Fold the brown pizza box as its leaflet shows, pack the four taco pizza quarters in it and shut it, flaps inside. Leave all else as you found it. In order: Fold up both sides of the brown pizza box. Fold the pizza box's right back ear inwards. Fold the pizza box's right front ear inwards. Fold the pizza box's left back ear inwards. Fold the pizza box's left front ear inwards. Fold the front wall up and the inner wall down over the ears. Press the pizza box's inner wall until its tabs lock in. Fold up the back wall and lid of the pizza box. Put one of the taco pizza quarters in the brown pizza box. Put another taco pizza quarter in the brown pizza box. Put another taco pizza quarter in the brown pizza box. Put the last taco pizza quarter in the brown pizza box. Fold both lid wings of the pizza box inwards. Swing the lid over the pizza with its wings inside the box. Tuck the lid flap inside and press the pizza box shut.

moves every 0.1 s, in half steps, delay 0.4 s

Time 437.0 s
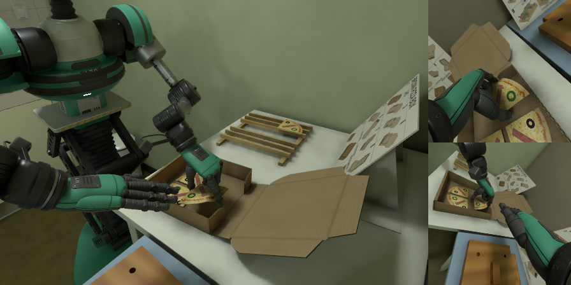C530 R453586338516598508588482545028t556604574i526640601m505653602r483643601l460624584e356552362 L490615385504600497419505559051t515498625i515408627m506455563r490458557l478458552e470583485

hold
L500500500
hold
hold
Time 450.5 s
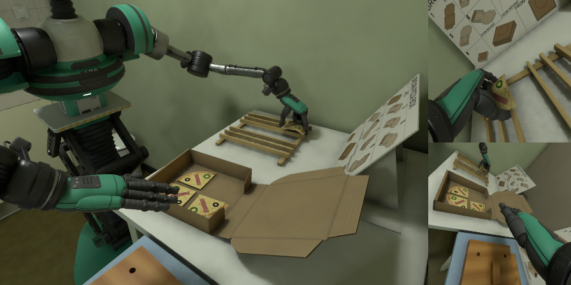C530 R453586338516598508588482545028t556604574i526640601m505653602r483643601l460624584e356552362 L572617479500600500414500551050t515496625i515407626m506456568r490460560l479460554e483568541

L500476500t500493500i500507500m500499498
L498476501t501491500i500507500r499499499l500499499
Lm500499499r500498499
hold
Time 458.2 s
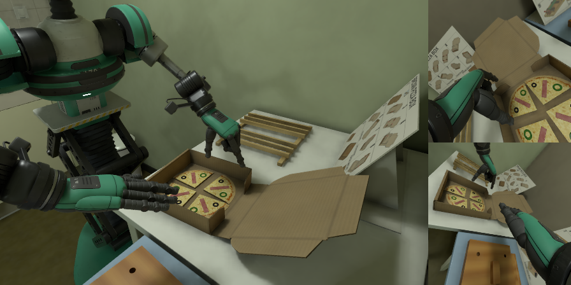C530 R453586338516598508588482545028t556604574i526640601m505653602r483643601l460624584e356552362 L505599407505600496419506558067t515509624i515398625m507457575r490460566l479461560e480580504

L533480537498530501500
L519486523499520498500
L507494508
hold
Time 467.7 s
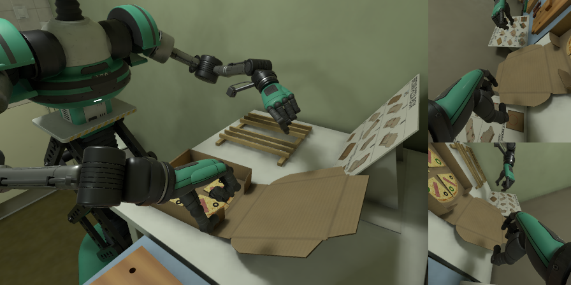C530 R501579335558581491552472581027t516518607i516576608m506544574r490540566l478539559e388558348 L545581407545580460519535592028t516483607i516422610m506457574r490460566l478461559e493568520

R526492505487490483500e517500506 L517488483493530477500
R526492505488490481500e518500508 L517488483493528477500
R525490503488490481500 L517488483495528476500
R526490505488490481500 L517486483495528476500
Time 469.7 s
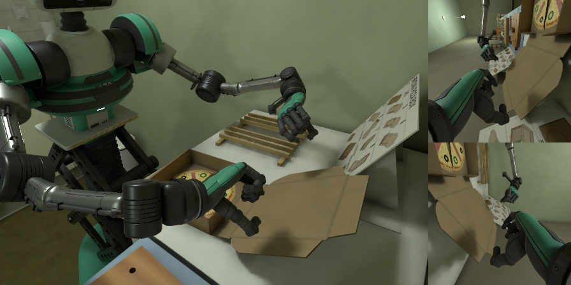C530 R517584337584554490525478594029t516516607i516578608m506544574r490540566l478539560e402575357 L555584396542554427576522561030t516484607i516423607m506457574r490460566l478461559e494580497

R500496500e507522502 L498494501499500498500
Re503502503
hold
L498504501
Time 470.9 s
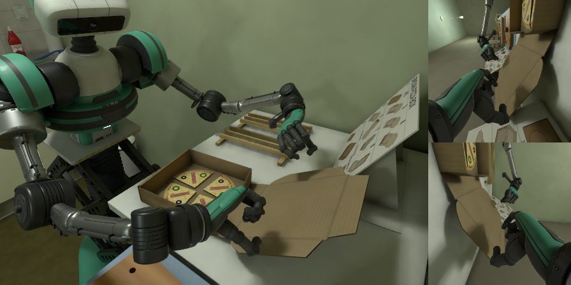C530 R518595336584553490525478594029t516516607i516578608m506544574r490540566l478539560e407592359 L556596395543553427577522561030t516484607i516423607m506457574r490460566l478461559e494596492

R519508521 L488508475
R513500523496506501500 L483498479504494499500
R509494518491514505500 L485494484509486496500
R504492511488522509500 L491492493512480493500
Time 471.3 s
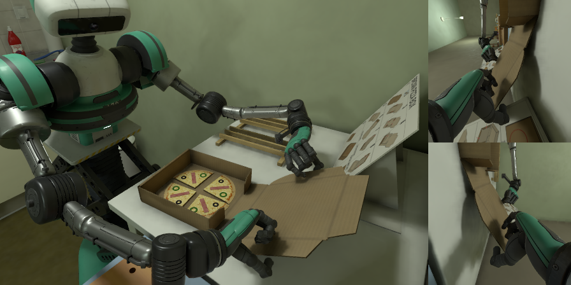C530 R524607334584553492523478595029t516516607i516578608m506544574r490540566l478539560e413589361 L560607390542553426577523559030t516484607i516423607m506457574r490460566l478461559e494595486

R501492508485526510500 L495490498515474490500
R500492506483528511500 L495490498517472489500t499499499i500499500
R500490504483530511500 L495490498517470489500i500499501
R500492504483530511500 L495490498517470487500t499498499
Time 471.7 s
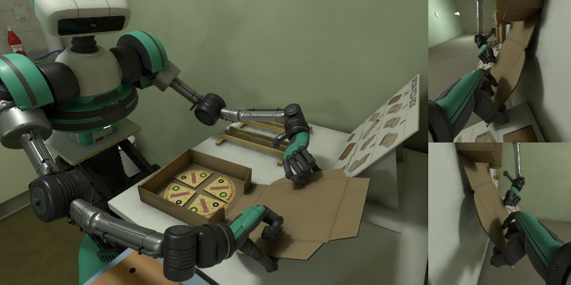C530 R527607338583554486528481594029t516516607i516578608m506544574r490540566l478539560e413591363 L558608386546554430574520564030t516485607i516423607m506457574r490460566l478461559e493597485

R502492506481532512500 L494490496518470487500
R503492507479532512500i499501502 L495490493519468488500t498498498
R505490509481532512500t499502498i499502502 L493490492519468488500t498497498i499498503
R508488514483528511500i499503503 L489488487517472487500
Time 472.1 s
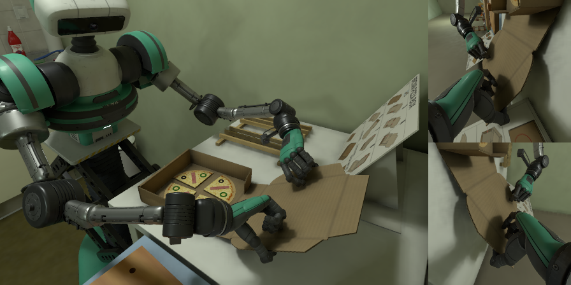C530 R527605338573558464547494588030t516515608i516577606m506544574r490540566l478539560e407595363 L558606386562558447561506579030t517485608i516423606m506457574r490460566l478461559e492598490

R511488524486522508500i499504503 L482486481514478491500
R514488531491514505500t498503497i499505503 L477488474509486495500t498497497i499496503
R516490537496504501500i499505502 L472490472504496499500i499496502
R502490523504492499500t498504497i500502500 L481490488497508503500t499498499i500499501
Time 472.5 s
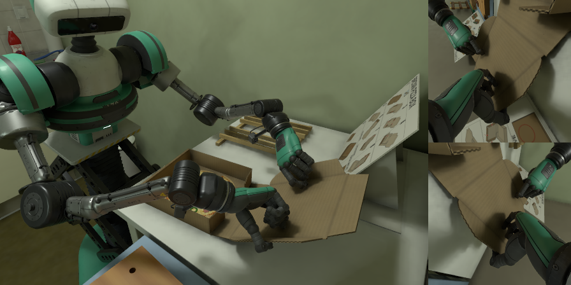C530 R527603338559557443565509576030t517515608i516576606m506544574r490540566l478539560e407596363 L558604386576557469543491590030t517485608i516424606m506457574r490460566l478461559e492598488

R481490496511482494500i501499499 L498488518490518508500t500496499i501505498m500500499r500500499l500500499
R469488473514476492500i500498499 L511488541486524509500t500493499i501509497m500500497r500500497l501500497
R464486467516474492500i500498499 L516488547485526510500t501500500i500501498m500500501r500500501l501500500
R473488474512480493500 L513490536488520507500r500500501
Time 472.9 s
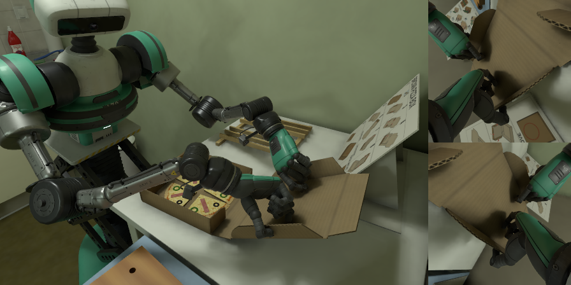C530 R529601342551555434572516568032t516515607i515580609m506544574r490540566l478539560e411595366 L554602383581555480533484593031t516485607i515421610m506457574r490460566l478461559e491598483

R488496485t501498500 L508494516495510504500t500504500l500500502
R497500497502498499500t501497501
R500500500 L500500500500500500500
hold
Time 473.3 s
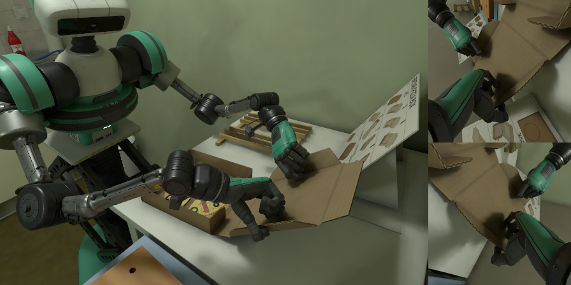C530 R523598340564557448560505580027t515519606i516579608m506544574r490540566l478539560e405596361 L555599388573557463548495587023t516480607i517427607m506457572r490460564l479461558e493598492

hold
R500500500498502501500 L501500502500498500500
R502502499493512505500 L501502502507490495500
R504504500488520507500 L500502500512480491500
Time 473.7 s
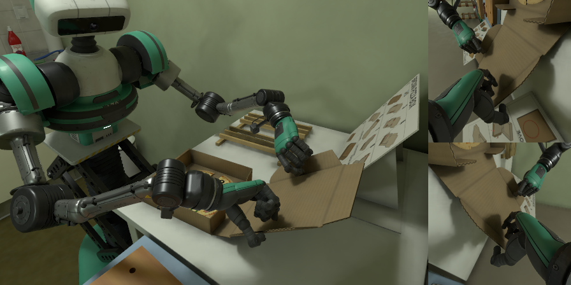C530 R522598338567558453557502582029t516517607i516578608m506544574r490540566l478539560e403595360 L556599390570558458552498585029t516484607i516423607m506457575r490460566l479461559e493598494

R508506505489520506500 L500504494510480492500
R512506510491514504500 L498504488507486495500
R514504514493512503500 L492504484507490495500
R514500520493510505500 L488500479507490495500
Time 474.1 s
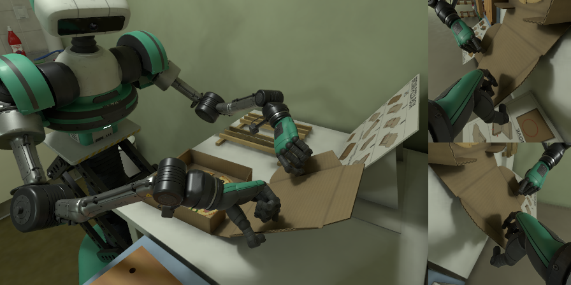C530 R522598338564558449560505580029t516517607i516578608m506544574r490540566l478539560e404595360 L556599391572557461550496587029t516484607i516423607m506457575r490460566l479461560e493598494

R514496527493510505500 L481494477507490495500
R511490528495510504500 L479490478505490496500
R511490530498504501500 L476490477
R511492530 L476492477500500500500
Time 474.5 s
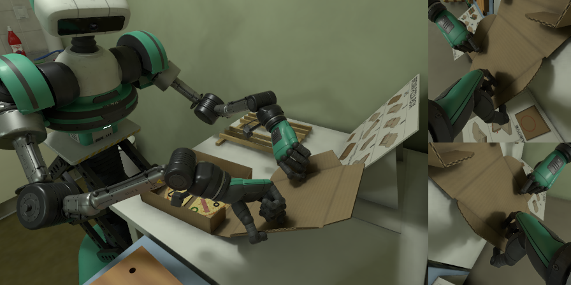C530 R524600339555556438569512572029t516516607i516577607m506544574r490540566l478539560e406596362 L556600389579556474539488591030t516484607i516423607m506457575r490460566l479461560e492598490

R509494522 Lt500498499
R505498513500498500500 L490498491
L494498496t499497499
Rt499503499
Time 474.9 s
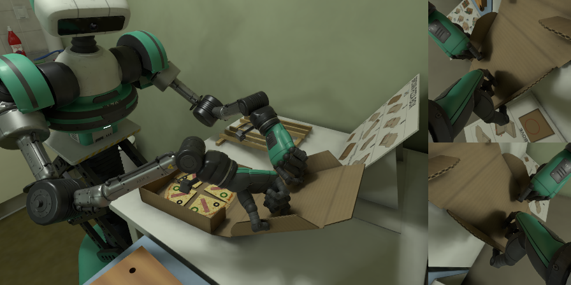C530 R527598343550555433572516567031t516515607i516578608m506544574r490540566l478539560e410595365 L553599385582555481532484593031t516485607i516423607m506457575r490460566l479461560e492598485

Rt499503498 Lt499496498
Rt499504498
R506500511500498500500 L496500495
R508500510502496499500 L497500497498502501500
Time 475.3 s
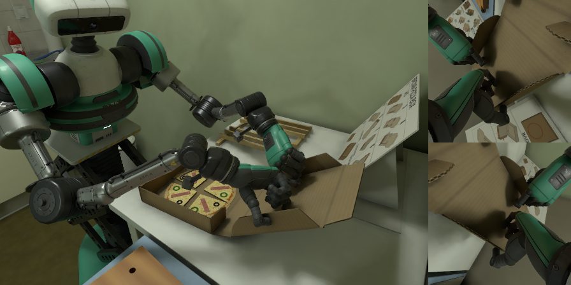C530 R528598346550555433572516568031t516514608i516578608m506544574r490540566l478539560e411595365 L551598383581555481533484593031t516486608i516423607m506457575r490460566l479461560e491598484

R492496497507486495500 L502496516493510505500t499497498
R473490478514478492500 L510490539488520509500
R461486466515474490500 L515486550485526510500t499498498
R463486465515474490500t500501499 L515486550485526510500
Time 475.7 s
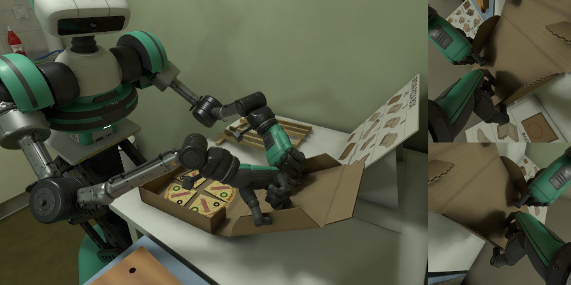C530 R528598346551555433572516568030t516516607i516578608m506544574r490540566l478539560e411595365 L551598383581555481533484593030t516484607i516423607m506457575r490460566l479461560e491598484

R476490477511484494500t500499500 L512490532489516506500t500501500
R492496490 Lt500503501
Rt501498501 L501498502t501503501
hold
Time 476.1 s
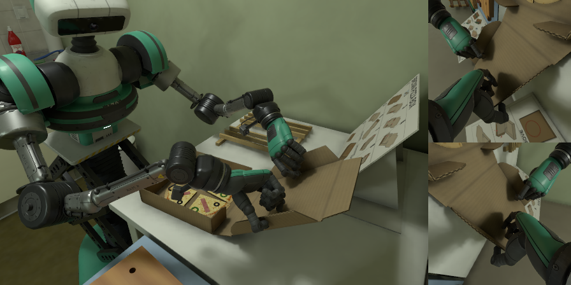C530 R524597343562557446562507578028t515518606i516578608m506544574r490540566l478539560e405595361 L553597389575557467545493589027t516481606i516423607m506457575r490460566l479461560e493598493

R498500501
Rt500499500
R498498501 L500498500
R500484500e497484497 L500486500e501482504
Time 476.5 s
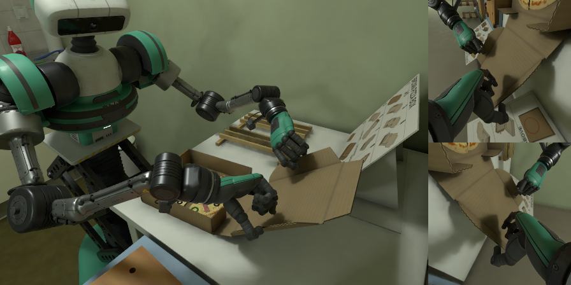C530 R521595340567557453556502583028t516517606i516578608m506544574r490540566l478539560e402595359 L554596393571557459551498586028t515483607i516423607m506457575r490460566l479461560e493598497

R500466500499500498500e492458497 L498466501e504456511
R498448501e491440499 L499448503499500498500e503434514
R496444501e494434500 L497444503e502430512
R499448503e496438501 L498450501e501436508
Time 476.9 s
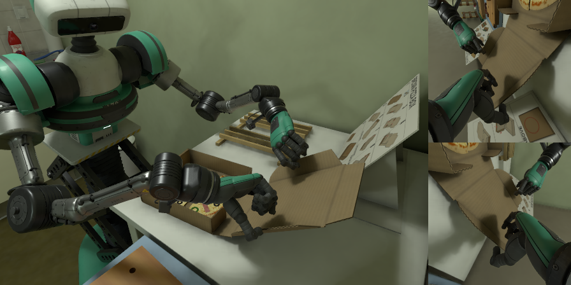C530 R521595340567557453556502582029t516516607i516578608m506544574r490540566l478539560e402595359 L554596393571557459551498586029t516484607i516423607m506457575r490460566l479461560e493598497

R500460500e495446504 L500460500e498442507
R502468499e497450508 L502468499e496446506
R502478499e495452510 L502478499e493450505
R500492500501500502500e497470508 L500492500501500502500e494468502
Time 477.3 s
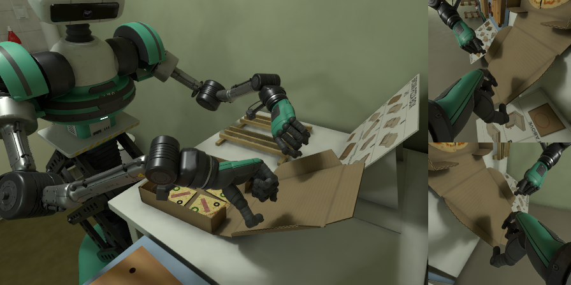C530 R521585340568556453556502583030t516516607i516578608m506544574r490540566l478539560e401584358 L554585393572556459551498586029t516484607i516423607m506457575r490460566l479461560e494586499

hold
R500508500
hold
hold
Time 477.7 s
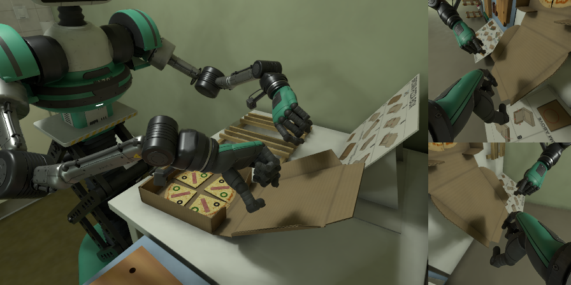C530 R521578340567557453556502583030t516516607i516578608m506544574r490540566l478539560e400572360 L554578393572556459551498586029t516484607i516423607m506457575r490460566l479461560e494574500

R498494501 L498496501
B492497507
B480493518
B473490526
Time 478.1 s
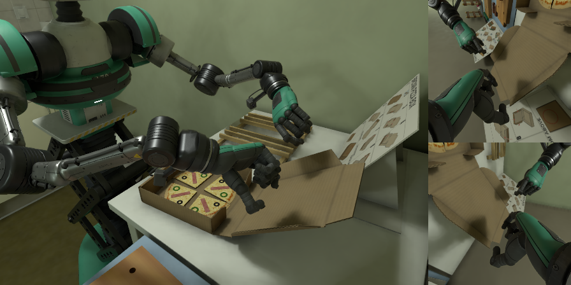C530 R521579340567558453556502583030t516516607i516578608m506544574r490540566l478539560e400571360 L554579393571557459551498586029t516484607i516423607m506457575r490460566l479461560e493573500

B477492522
B488496511
hold
hold
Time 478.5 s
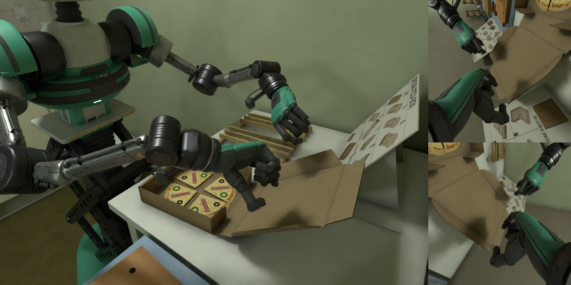C530 R522580343568558455554502584030t516516607i516578608m506544574r490540566l478539560e399571361 L553580397572558461549498587029t516484607i516423607m506457575r490460566l479461560e489573504

hold
hold
hold
hold
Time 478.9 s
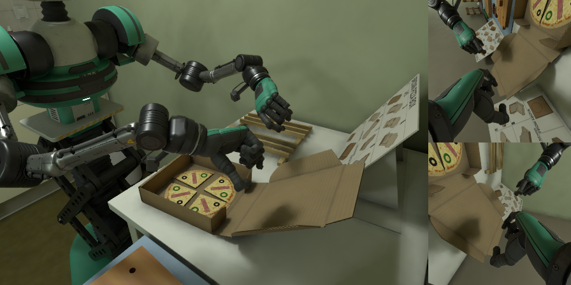C530 R517577352570557457551502586030t516516607i516578608m506544574r490540566l478539560e396571364 L547577407574557464545498589029t516484607i516423607m506457575r490460566l479461560e480572510

hold
hold
hold
R497484499507494495500 L499486503495514504500
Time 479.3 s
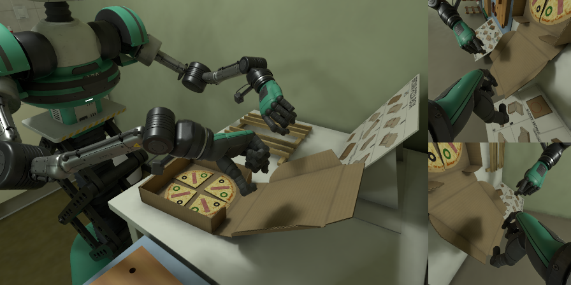C530 R519578351570557457551502586030t516516607i516578608m506544574r490540566l478539560e397571364 L548578406574557464545498589029t516484607i516423607m506457575r490460566l479461560e481572510

R496472500515492494500 L500472504488524509500
R497474499523500498500 L501472502486514518500
R500482500530510501500 L499482498487498527500
R500484500536520504500 L498486494488486535500
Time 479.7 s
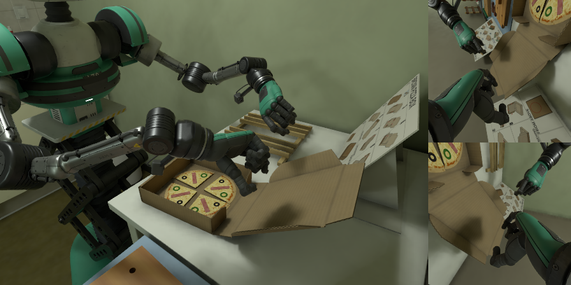C530 R519579351570557457551502586030t516516607i516578608m506544574r490540566l478539560e397571364 L549579406574557464545498589029t516484607i516423607m506457575r490460566l479461560e481573510

R498488501539526507500 L495486493489480538500
R496490501542528510500 L495488493490474540500
R496492501542530510500 L496492495490470542500
R498492501543532512500 L495492493489470545500
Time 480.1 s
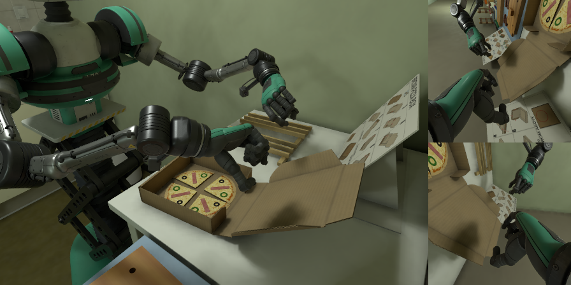C530 R519574351571562467551487585030t516516607i516578608m506544574r490540566l478539560e398571364 L548574406562562452552513584029t516484607i516423607m506457575r490460566l479461560e482571509

R498492501543534512500 L495492493489468545500
R497492499545534511500 L497494493491466544500
R497496499545534513500 L495494493492466546500
R497496499545534513500 L495494493492466546500
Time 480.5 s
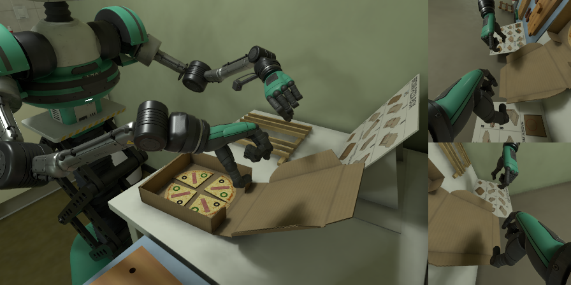C530 R518572352561575474568467565030t516516607i516578608m506544574r490540566l478539560e398571365 L547572405550575457529532590029t516484607i516423607m506457575r490460566l479461560e482571506

R497494499545534513500 L498496494492466546500
R497496499545534513500 L498496494490466547500
R497494499545536513500 L496496495490464547500
R496496500545536513500 L496496495492464546500
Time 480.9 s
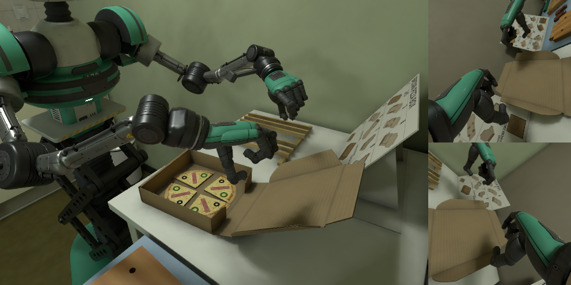C530 R517572352549586488584457533030t516516607i516578608m506544574r490540566l478539560e400572366 L545572403532586461493543590029t516484607i516423607m506457575r490460566l479461560e481571504

R495496498545534511500 L495496493492466546500
R497498499545534511500 L498496494492466546500
R497498497544534513500e508496503 L496498495492466546500
R495498498544534513500e504490494 L497498497492466546500
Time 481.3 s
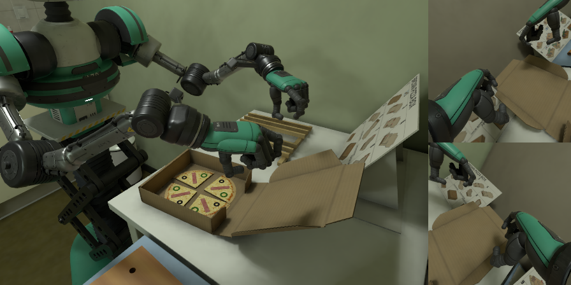C530 R516571352540591508591460495030t516516607i516578608m506544574r490540566l478539560e402572369 L544571402511591460456540580029t516484607i516423607m506457575r490460566l479461560e481572500

R495498498545534513500 L496498495492466546500
R494498500545534513500 L496498495492466546500
R494498500545534513500e502492493 L494500496490466547500
R495498498545534513500 L495500498490466547500
